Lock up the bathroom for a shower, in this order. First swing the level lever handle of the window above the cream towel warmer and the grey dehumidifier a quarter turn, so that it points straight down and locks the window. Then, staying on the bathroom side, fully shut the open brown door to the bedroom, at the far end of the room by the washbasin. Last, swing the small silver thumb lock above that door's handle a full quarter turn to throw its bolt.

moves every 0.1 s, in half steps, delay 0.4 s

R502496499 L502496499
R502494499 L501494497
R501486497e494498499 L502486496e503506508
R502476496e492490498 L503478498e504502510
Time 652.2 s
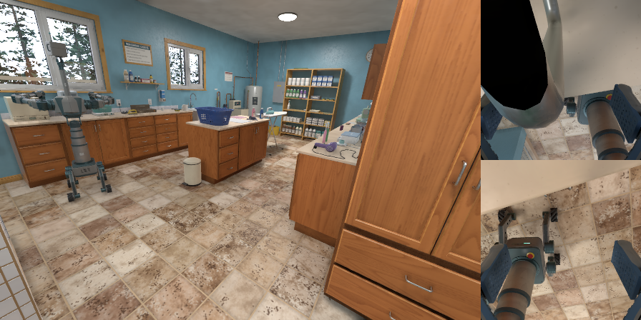C520 R000598992501600499577500564096e042559973 L000597911500600501577499564096e000554830

R502468496e492480495 L502468499e504492510
R502462496e492470495 L502462496e506484510
R501456497e493462493 L503456498501500502500e506478510
R502448499e491458494 L502448499e506470510
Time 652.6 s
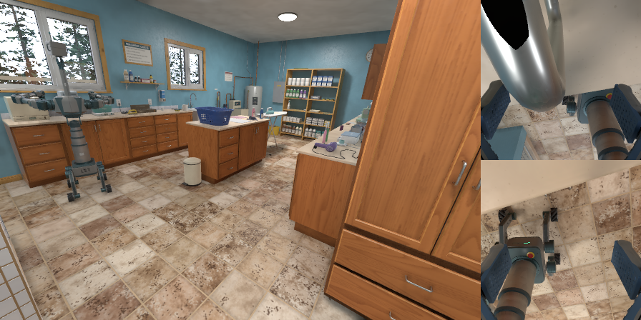C520 R000597992500600499577500564096e042559973 L000596910500600501577499564096e000555830

R502444499e490462495 L502446499e507472512
R502450499e491464496 L502450499e507472512
R502460499e495466496 L502460499e506474510
R502466499e493470497 L502464499e506474510
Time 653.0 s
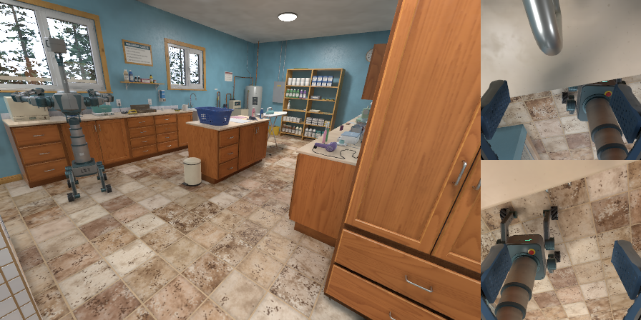C520 R000587992500600499577500564096e041552972 L000586911500600501577499564096e000551831

R501460497e493466497 L502460499e506470510
R501456497e493460497 L502458496e505466508
R501456497e493460497 L502456496e505464508
R501456497e493460497 L502454499e506464510
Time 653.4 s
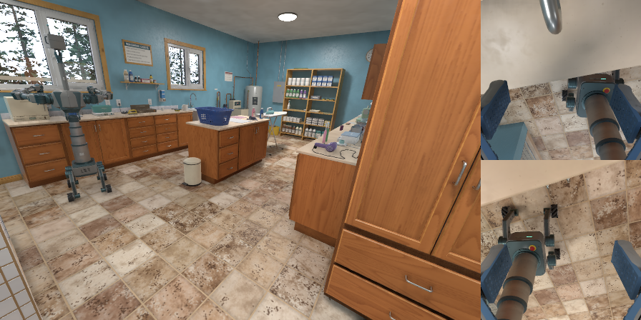C520 R000578992500600499577500564096e041543971 L000577911500600501577499564096e000544832

R502454499e493458497 L502454499e505464511
R502452499e493460497 L501454497e505466511
R502452499e493460497 L502454496e505466511
R502452499e493458497 L503452498500500500500e505464511
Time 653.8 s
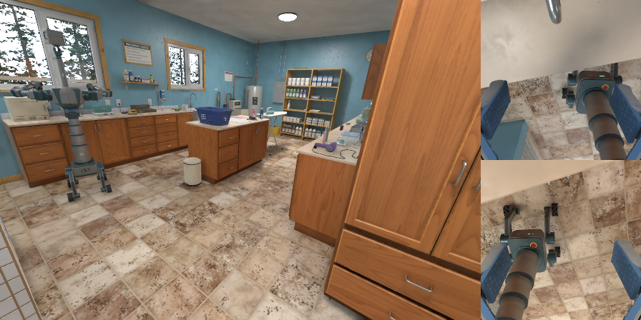C520 R000569992501600499577500564096e040535971 L000568910500600501577499564096e000537833

R503458498e494462499 L502458499e505466511
R502458496e494462499 L502458499e505466511
R501456497e494460499 L502456499e505464511
R502452499e492458498 L502454496e505464511
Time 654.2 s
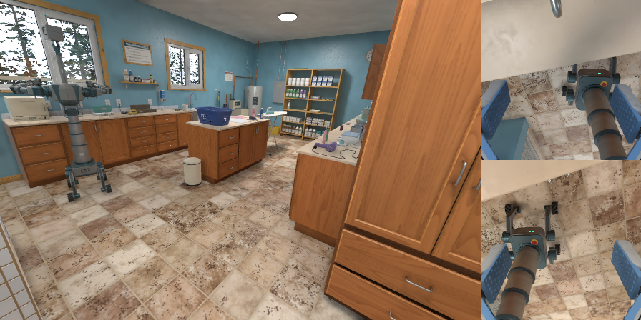C520 R000559992500600499577500564096e040525970 L000558910500600501577499564096e000529833

R502452499e492458498 L502452496e505464511
R502452496e493458500 L502452499500500500500e505462511
R502452496e493458500 L502454499e505464511
R502454499e493458500 L503454498e505466511
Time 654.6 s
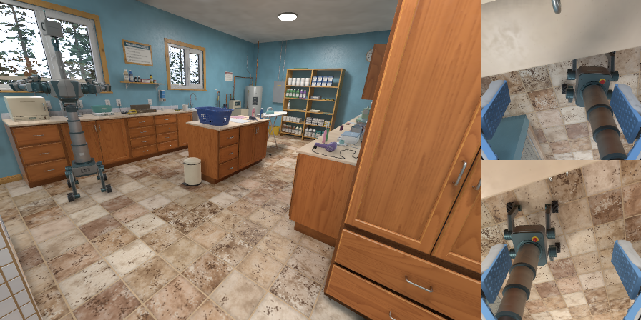C520 R000550992500600499577500564096e040516970 L000549911500600501577499564096e000521834

R502454499e493458500 L503452498e505466511
R502456496e493460500 L502454499e505466511
R502460496e493462500 L501462497e505470511
R502468499e493468500 L502468496e504478510
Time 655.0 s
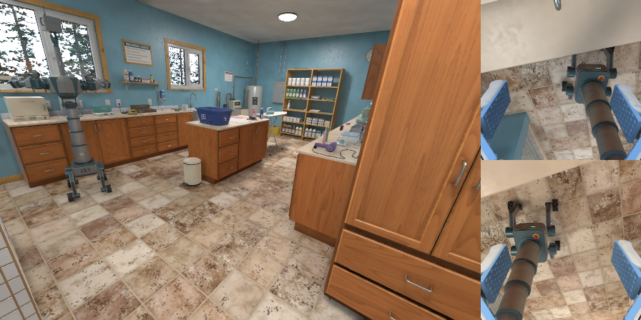C520 R000540992500600499577500564096e040507970 L000539911500600501577499564096e000513835

R502478499e493480500 L503478498e505488511
R502486496 L502488499e505498511
R501492497 Le504502510
hold
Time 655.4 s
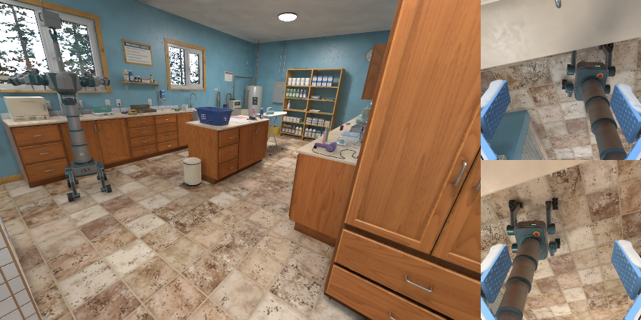C520 R000531992501600499577500564096e040498970 L000530911500600501577499564096e000506836

hold
L502494496
hold
R503496498 B500500502
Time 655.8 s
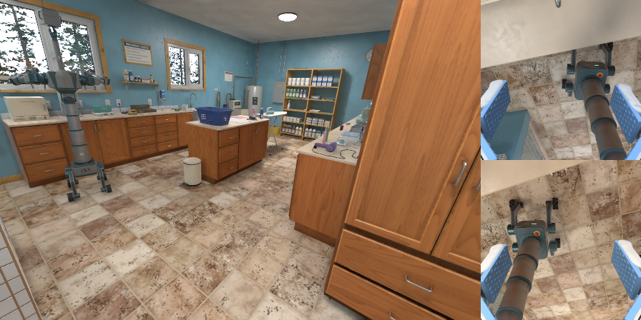C520 R000530992501600499577500564096e040495970 L000529911500600501577499564096e000505836

B500498507
B500496514
B501494522
B501493530
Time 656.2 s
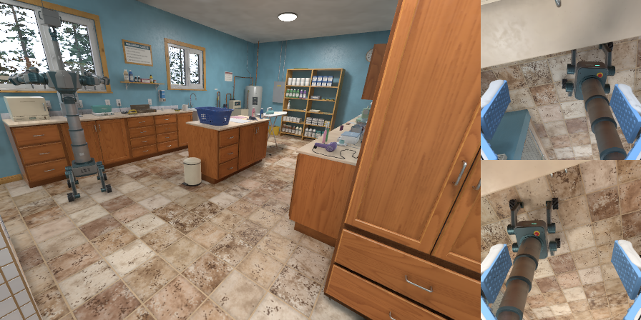C520 R000530992501600499577500564096e040495970 L000528911500600501577499564096e000505836

B501491537
B501489544
B501487551
B502486557
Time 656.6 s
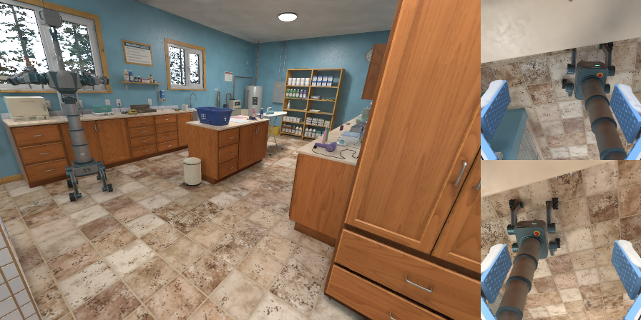C520 R000529991501600499573500568096e036495972 L000528904500600501574499568096e000505832

B502484562
B502483567
B502482571
B503481575
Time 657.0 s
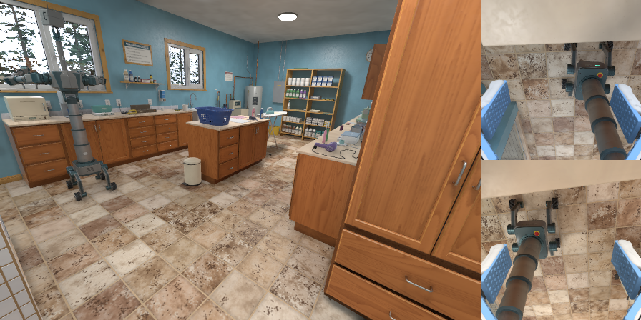C520 R000529987501600499563500578096e022495978 L000528887500600501563499577096e000505819

B503481578
B503480581
B503479582
B503479582
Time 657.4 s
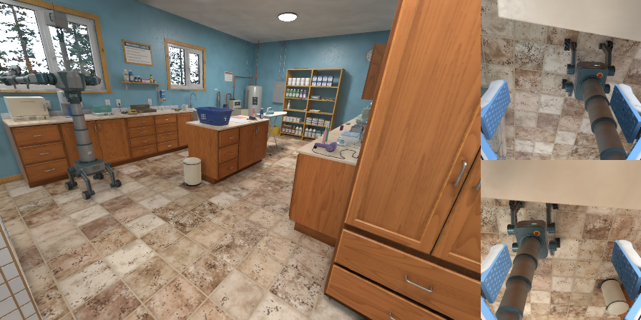C520 R000529977501600500546500589096e000495985 L000528862500600501546499589096e000505800

B503480583
B503480582
B503480580
B503480579
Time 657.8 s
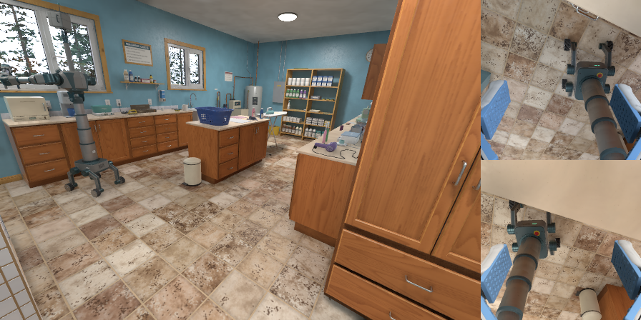C520 R000529961501600500526500597096e000495986 L000528835499600501526499597096e000505782

B503481576
B502482572
B502483568
B502484563
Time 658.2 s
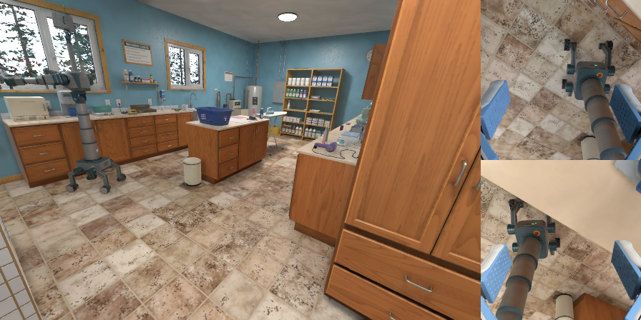C520 R000529934501600500498500600096e000495980 L000528804499600501498499600096e000505768

B502486557
B502487552
L503498500 B501488545
B501490539
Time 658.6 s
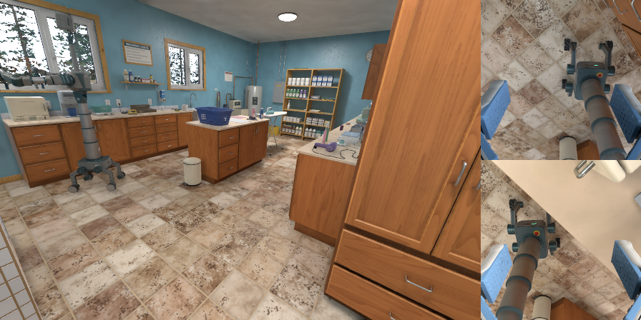C520 R000529910501600500476500597096e000495969 L000528783499600501476499597096e000505761

B501492532
B501494524
B500496516
B500498509
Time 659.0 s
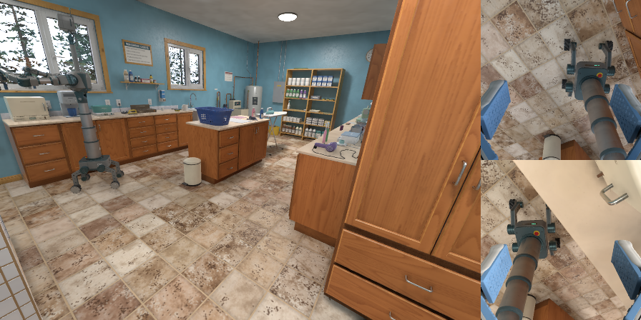C520 R000530892501600500462500592096e000495958 L000529771499600500462499592096e000505760

hold
hold
hold
E494501
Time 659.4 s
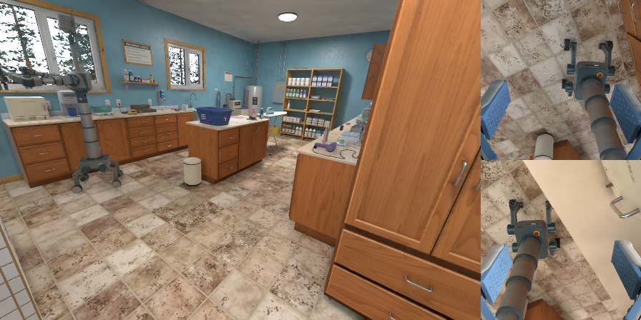C520 R000530884501600500456500590096e000495951 L000528766499600500456499590096e000505760

E476505
E448512
E416519
E387525
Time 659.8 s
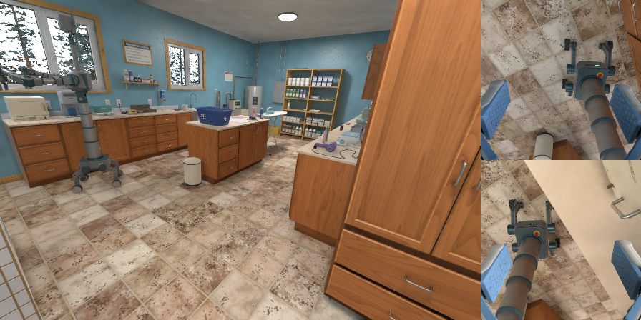C520 R000529884501600500455500590096e000495951 L000528766499600500456499590096e000505760

E364530
E348534
E341536
E343535
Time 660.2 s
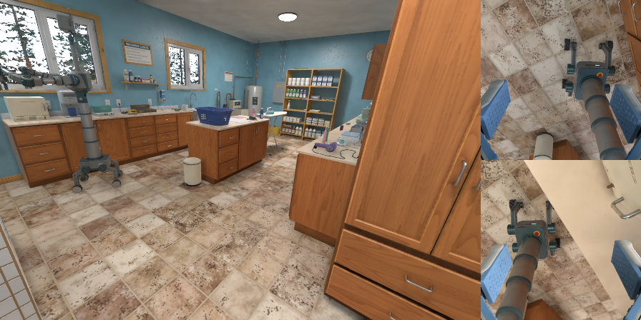C520 R000530884501600500456500590096e000495951 L000528766499600500456499590096e000505760

E353533
E372529
E398523
E429516
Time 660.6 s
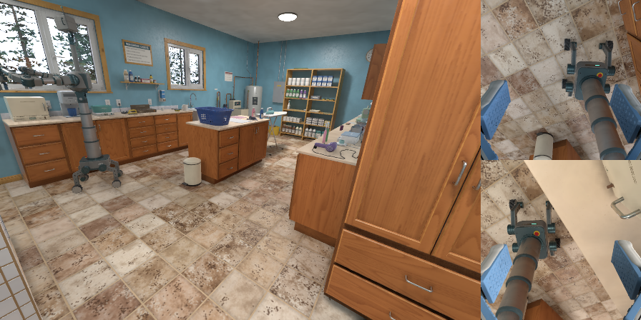C520 R000530884501600500456500590096e000495951 L000528766499600500456499590096e000505760

hold
hold
hold
hold
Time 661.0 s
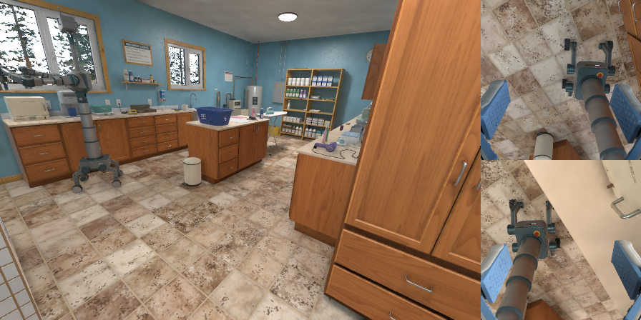C520 R000529884501600500456500590096e000495951 L000528766499600500456499590096e000505760

hold
hold
hold
hold
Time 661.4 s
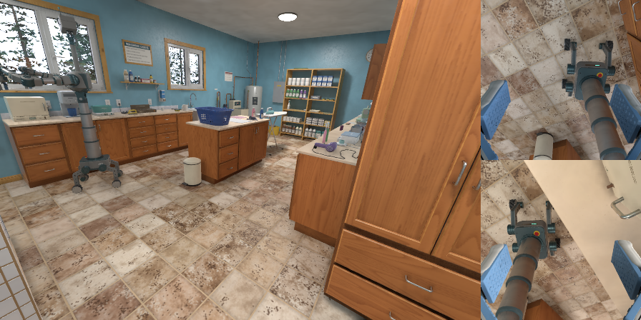C520 R000529884501600500456500590096e000495951 L000528766499600500456499590096e000505760

R503498500496502498500
R503498500489506497500
R503498497480512494500
R502494496472518491500e502508523
R500488494464524488500
R497480494455530485500e510508546
R494468497448536480500e516510554
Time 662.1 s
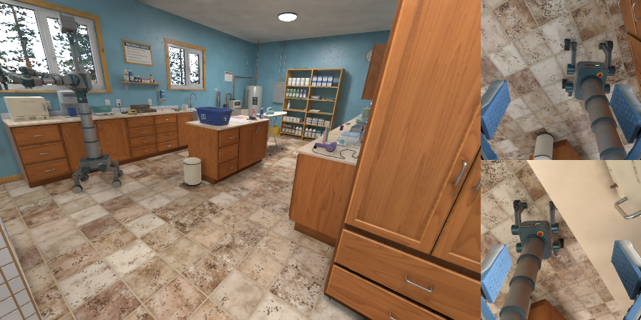C520 R000530883502600497457504590096e000496952 L000528766499600500456499590096e000505760

R486448502441544476500e518514557
R479430509434552471500e526512569
R470410523429558468500e532510574
R458386543425562464500e540510577
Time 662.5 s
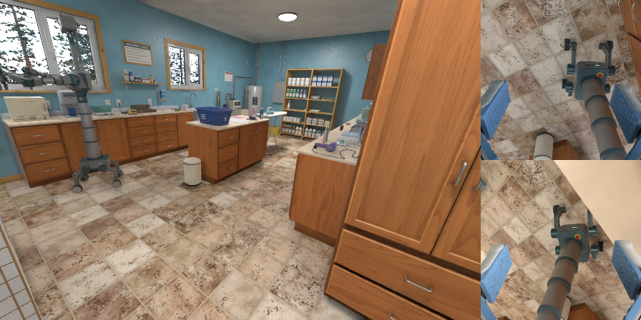C520 R000528882508595470476531592096e000498961 L000529766499600500456499590096e000505760

R446366568418566460500e547510579
R438350597413568458500e553504579
R434338631409568454500e562498579
R435330667405568452500
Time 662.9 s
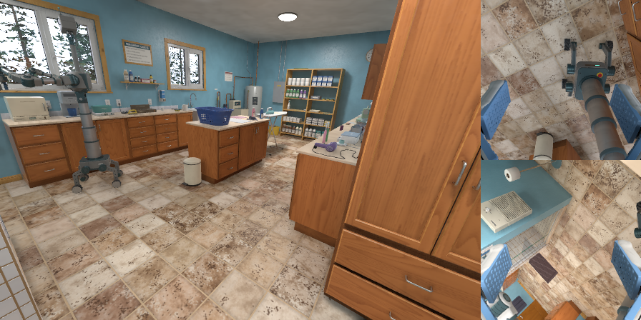C520 R000514884505569428518570569096e000500977 L000529766499600500456499590096e000505760

R442332698402566455500
R457340722399562458500
R477350740398560459500
R499366746396556463500
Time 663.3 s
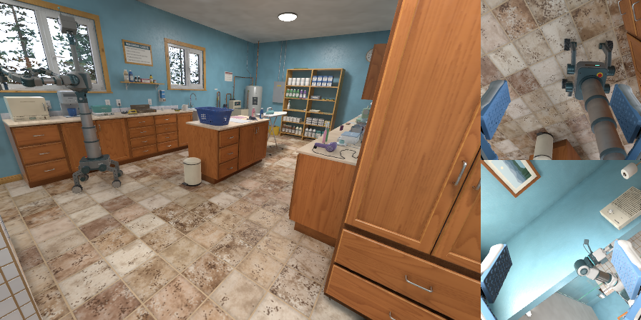C520 R000483904475517405562578498096e000500995 L000528766499600500456499590096e000505760

R522384744399550469500
R543402735402548475500
R564420713403544479500
R578438687408540485500
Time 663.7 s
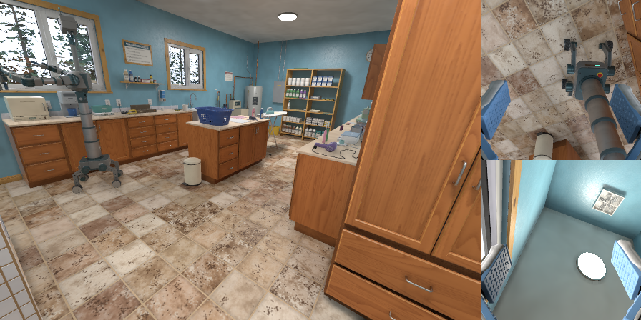C520 R000450951431471434562524425096e000495999 L000528766499600500456499590096e000505760

R589450661417538488500e575448509
R594462631422534491500e571444502
R596470604429532492500e562448496
R593480577436528494500e554454493
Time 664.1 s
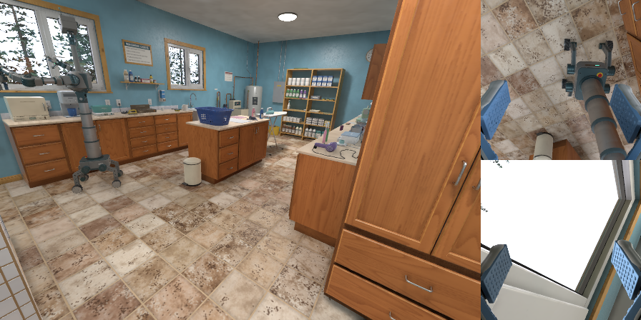C520 R000429999409459490531452418096e000485999 L000528766499600500456499590096e000505760

R585486555445526497500e547456489
R577490537453524497500e540460487
R567492524462518498500e531464487
R555494514469514496500e527470488
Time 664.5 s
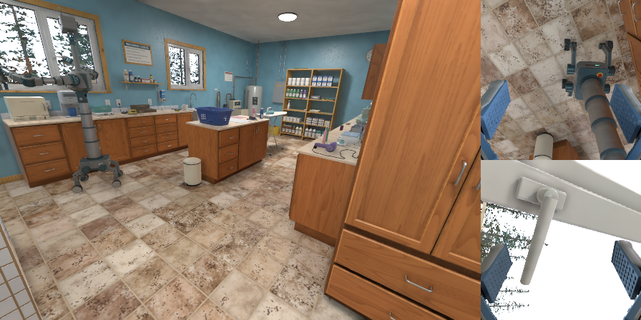C520 R000421999410474534508412454096e000474999 L000528766499600500456499590096e000505760

R542496507477512497500e517476489
R528498504484508498500e510484493
R516496502
R508496500497502500500
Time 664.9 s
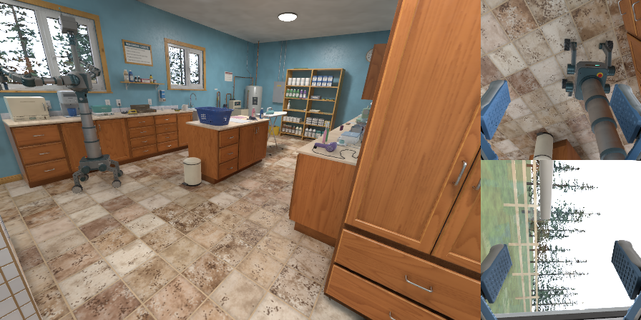C520 R000419999417492555502401488096e000466999 L000528766499600500456499590096e000505760

hold
hold
hold
hold
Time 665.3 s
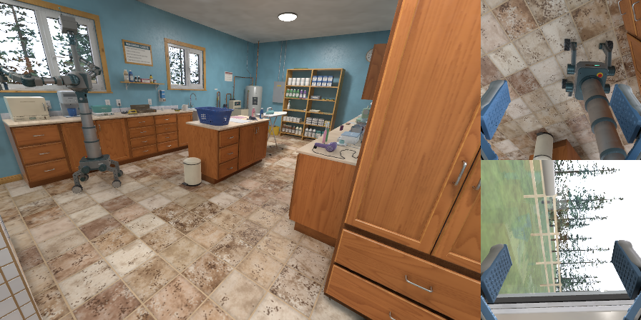C520 R000419999420500560500400500096e000463999 L000528766499600500456499590096e000505760

hold
R506494497
R507492496
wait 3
R482500498500500500489
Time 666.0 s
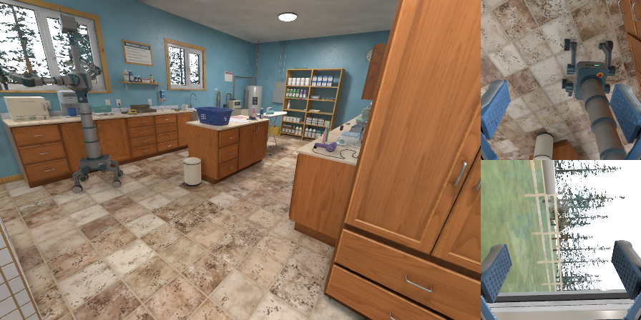C520 R000419999421500561500400500096e000462999 L000528766499600500456499590096e000505760

R456506497500498500471
R432510495501496501500
R424510495501496501475
R426510501
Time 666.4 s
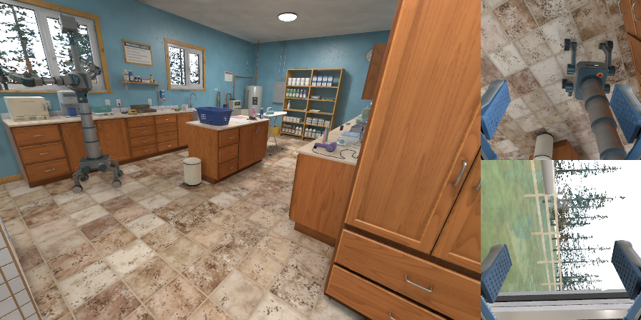C520 R000418999421500561500400500096e000462999 L000528766499600500456499590096e000505760

R435506507503498500490
R446500516
R457496524501498501496
R465494525
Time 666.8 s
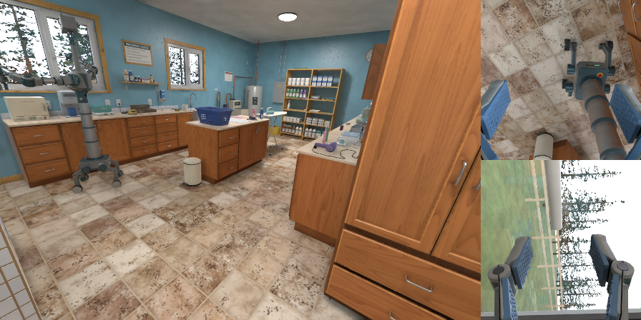C520 R000421999419500559500400500054e000461999 L000528766499600500456499590096e000505760

R475494521
R488496511
hold
hold
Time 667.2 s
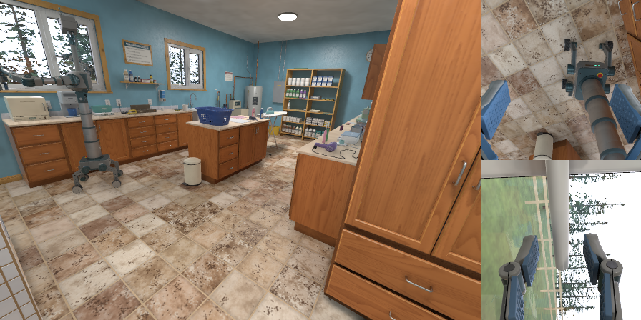C520 R000423999419500558499400500045e000461999 L000528766499600500456499590096e000505760

R507494499500500500460
R506494497500500500460
R506496497501500501460
R504496499501500501472
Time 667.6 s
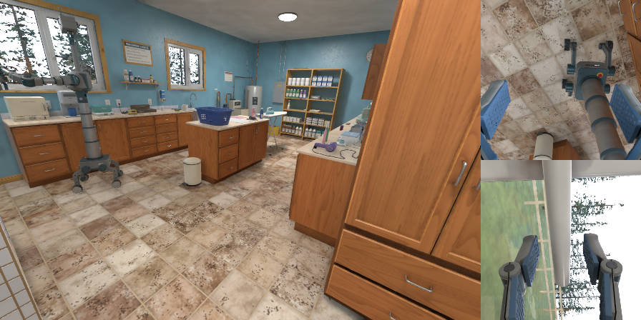C520 R000423999419500558500400500045e000460999 L000528766499600500456499590096e000505760

hold
hold
hold
hold
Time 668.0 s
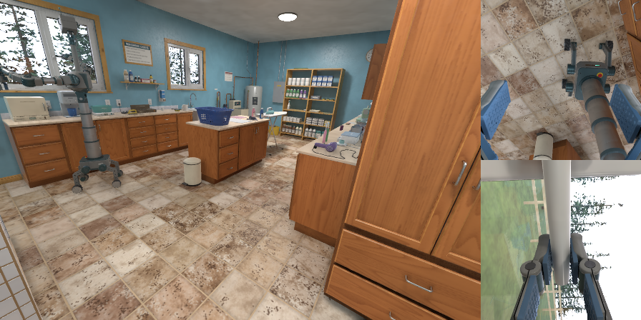C520 R000423999419500558500400499015e000460999 L000528766499600500456499590096e000505760

R503502500494500503500
R500516500488500508500
R496532501480500514500
R489546503473500518500
R482552504468500519500
R474552502466500519500
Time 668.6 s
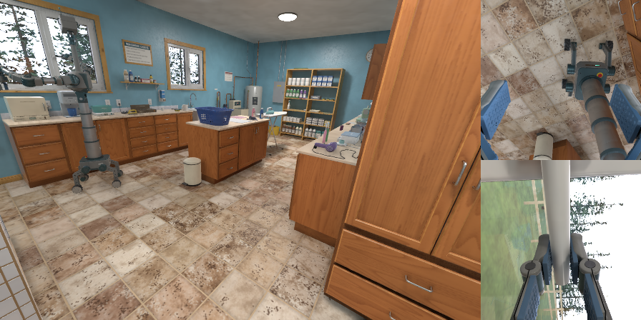C520 R000423999419499558501400500016e000461999 L000528766499600500456499590096e000505760

R472550499466498519500
R473550495466496519500
R470548492466496519500
R466546491466498519500
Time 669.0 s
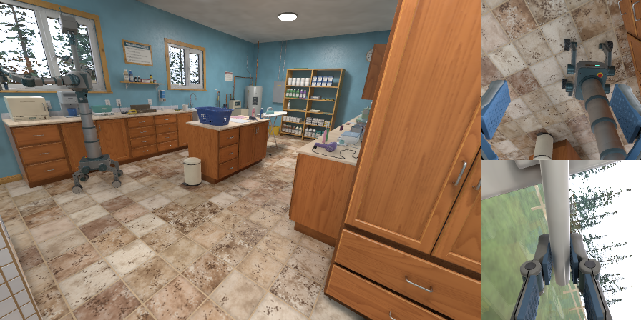C520 R000428999419497559516403518015e000468999 L000528765499600500456499590096e000505760

R465546489466498519500
R464544485466496519500
R461542482466496519500
R459538481467496520500
